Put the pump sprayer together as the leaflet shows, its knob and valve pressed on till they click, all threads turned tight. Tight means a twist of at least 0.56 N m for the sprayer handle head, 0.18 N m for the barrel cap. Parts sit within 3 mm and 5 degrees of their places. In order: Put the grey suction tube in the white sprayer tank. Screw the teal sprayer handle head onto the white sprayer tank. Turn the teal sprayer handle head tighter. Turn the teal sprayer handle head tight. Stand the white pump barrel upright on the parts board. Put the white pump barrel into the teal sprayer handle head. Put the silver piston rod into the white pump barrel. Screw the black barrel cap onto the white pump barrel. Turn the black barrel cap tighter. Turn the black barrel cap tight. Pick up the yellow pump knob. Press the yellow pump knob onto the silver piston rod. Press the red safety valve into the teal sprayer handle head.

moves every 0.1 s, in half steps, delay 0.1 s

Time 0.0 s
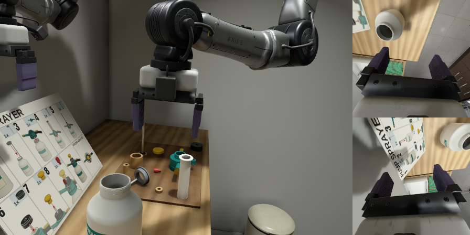C517 R419527368500600500599500489094e410481450 L501539356500600500599500489094e569496401

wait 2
R507500501499494499500
R517500502500486497500e509506505
R527500506498476496500e516512507
R540500507497468494500e522516512
R548500513496460493500e525518515
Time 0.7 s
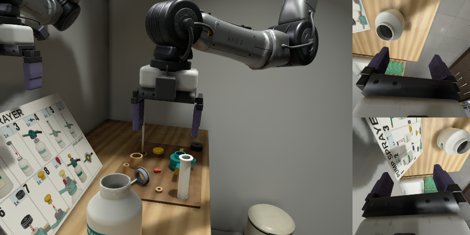C517 R424527369503600499600498502094e413483451 L501539356500600500599500489094e569496401

R557496512493452490500e530520517
R563494515491446489500e536522520
R568492518490442490500e540524521
R571488520487438490500e543524524
R573484522486434489500e546522527
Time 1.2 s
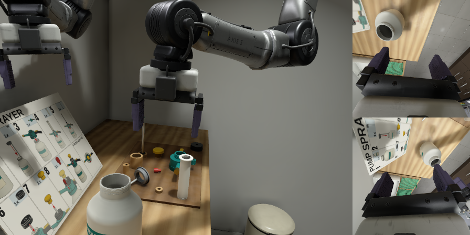C517 R440525373512599495587492548094e422489457 L501539356500600500599500489094e569496401

R570480522483434489500e550520528
R569478523478434491500e552520530
R566476523477436492500e552518530
R560472524477438495500e552516530
R556470522476442496500e552512527
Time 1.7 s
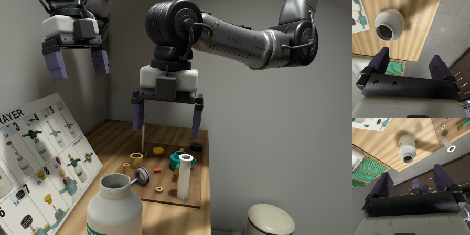C517 R458519379526596488543500590094e436494464 L501539356500600500599500489094e569496401

R550472523476446496500e549510527
R542472520477450498500e543508524
R536474517479456499500e540506521
R530476515482464499500e535504519
R526480513484470499500e529504516
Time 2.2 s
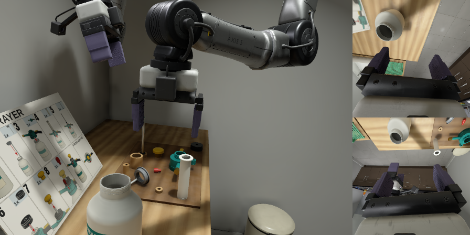C517 R470512385534592482498520598094e447495471 L501539356500600500599500489094e569496401

R519484509487478499500e523502511
R510490507492484500500e516502509
R504494504494492500500e509500505
R501498501
R501500501500500500500
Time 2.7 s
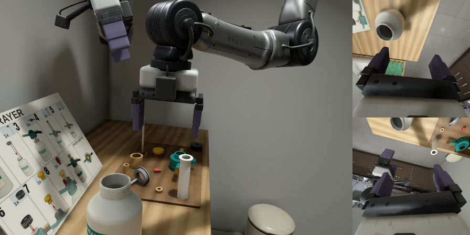C517 R474509387537590479483529594094e451496473 L501539356500600500599500489094e569496401

hold
hold
R499500499
B499500496
B499500489
B498500481
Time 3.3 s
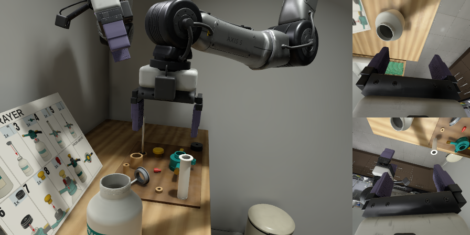C517 R473509388537591479485528595094e451496474 L500539357500600500599500487094e568496401

B496500474
B495500467
R501500501 B494500460
B493499453
B492499447
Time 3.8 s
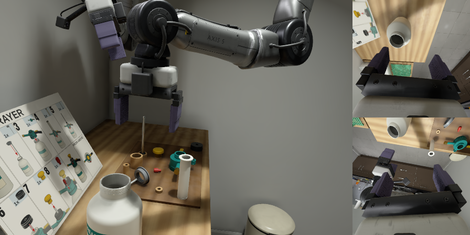C517 R466509398534591474497528596094e455496487 L488539364500600500597500474094e562496399

B491499442
B490498437
B490497432
B489497427
B488496423
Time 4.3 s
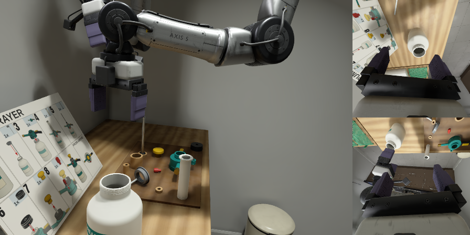C517 R457508418527591468518528594094e464496504 L471539379500600500589500454094e553496398

B487495421
B487494418
B487492417
B487492415
B487491415
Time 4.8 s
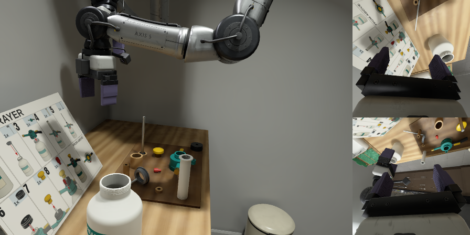C517 R450508449516591461545529585094e482496528 L452539408500600500571500430094e536496401

B489490415
B490490416
B490490418
B491489420
B492489422
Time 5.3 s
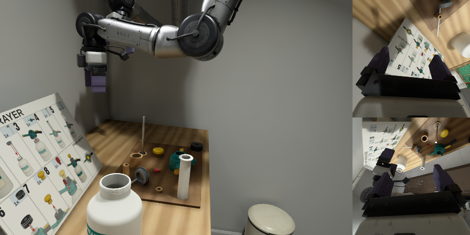C517 R452509485502590458571528564094e512496551 L440539446500600500543500410094e514496412

B493490426
B495490431
B496490435
B496491439
B497492446
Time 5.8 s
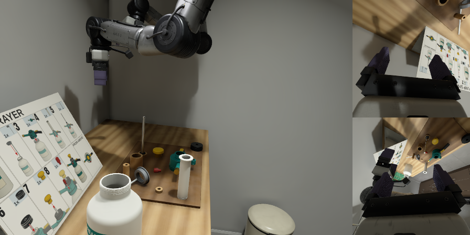C517 R458508511491591458585528544094e533496559 L437539476500600500519500402094e501496425

B498493452
B498494458
B499495464
B500497471
B499498479
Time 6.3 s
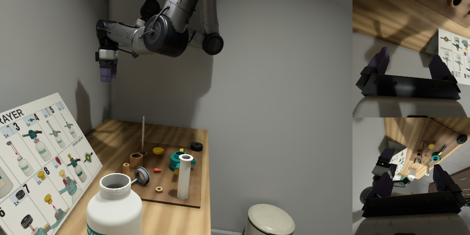C517 R464509524486591460590528532094e544496561 L438539492500600500505500400094e494496432

B499498487
B500499494
hold
hold
hold
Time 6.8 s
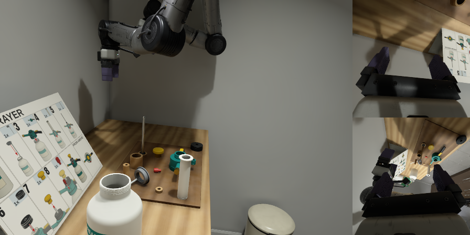C517 R466509527484591461591528529094e548496561 L439539496500600500502500400094e493496434

hold
R500502500 L500504500
R500514500e500514500 L500514500e500514500
R500532500e500532500 L500530500e500532500
R500546500e501542501 L500544500e500544500
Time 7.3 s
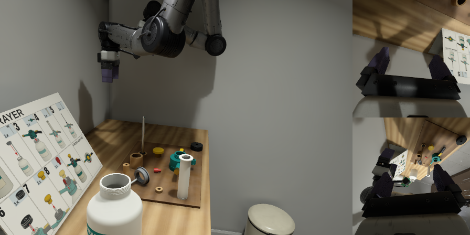C517 R466512527484591461591528529094e548499561 L439543496500600500502500400094e493499434

R500548500e503542500 L500548500e500544500
R500544500e501542499 L500544500e500542500
R500532500e497542500 L500534500e500542500
R500516500e496526502 L500516500e500526500
hold
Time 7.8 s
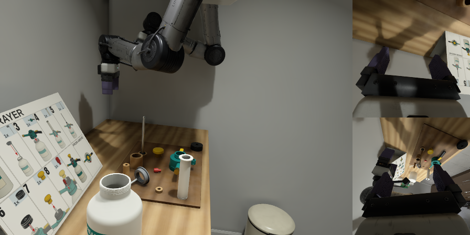C517 R466522527484591461591528529094e548508561 L439553496500600500502500400094e493509434

hold
hold
hold
R500500500 L505506491500496500480
L514514480500492500500
L527522457500484497500
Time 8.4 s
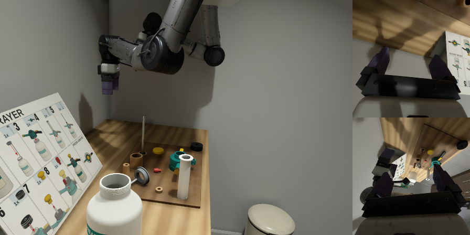C517 R466522527484591461591528529094e548509561 L440553495500600500504500400094e494510433

L539528438501476496500
L549534425501472496500
L553536418500468494500
L554536413500466494500
L554538413501466496500
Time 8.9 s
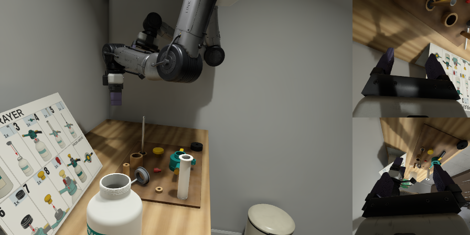C517 R466522527484591461591528529094e548509561 L451561477504600501528500404074e512515419

L555538415501468496500e573502440
L555538415501468496500
L554536413501466496500
L555538415503466494500
L554538416504466496500
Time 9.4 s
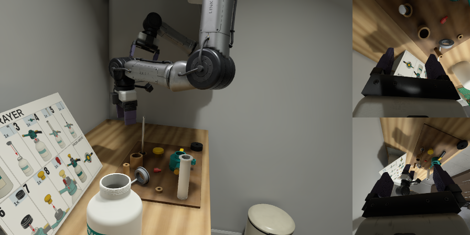C517 R466522527484591461591528529094e548509561 L464570456507600504553500415074e528514407

L554536416503468497500
L555538415503468497500
L553540418503468497500
L545548432503472497500
L535554451501478499500e525488485
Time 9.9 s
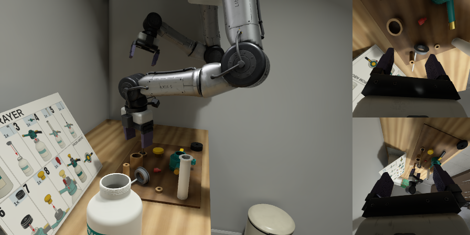C517 R466522527484591461591528529094e548509561 L480582431508599510578500438074e548509396

L523548475501488499500
L511532491500496500500
L501516501
hold
L500500500
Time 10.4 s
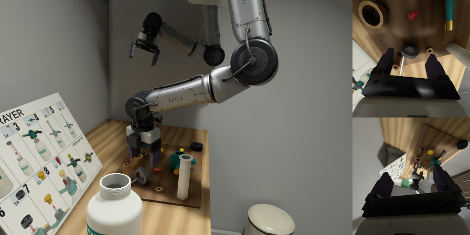C517 R466522527484591461591528529094e548509561 L484591426508599512583500444074e549508395

hold
L500504500
L501516501499504501500
L503530503496506502500
L504548504496508502500
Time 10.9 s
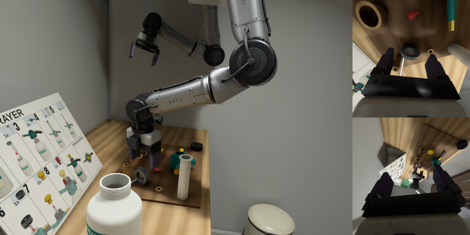C517 R466522527484591461591528529094e548509561 L484593427507599511582500442074e549508396

L504560507497506503500
L504554504
L504540504
L501520501500500500500
hold
